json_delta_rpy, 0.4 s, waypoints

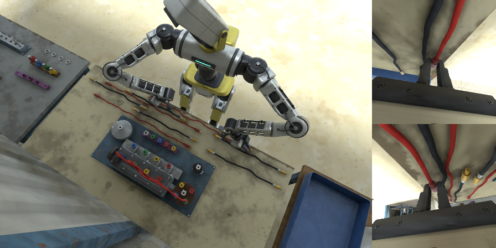R 223 -258 29, -6 -63 -77, 100 -10 0, 14. L 262 359 27, 3 62 -78, -100 4 0, 14. Base. Camera 716 200 1176, -35 -16 -92, -43 90 1

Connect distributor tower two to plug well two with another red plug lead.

{"right": {"position": {"x": 52.6, "y": 39.7, "z": 88.6}, "rotation": {"roll": 20.2, "pitch": -2.1, "yaw": -11.6}, "grip": 0.00}, "left": {"position": {"x": 36.4, "y": -28.1, "z": 85.8}, "rotation": {"roll": -24.6, "pitch": 0.9, "yaw": 10.7}, "grip": 0.00}, "base": {"forward": 0.0, "left": -0.1, "turn_left": 0.0}}
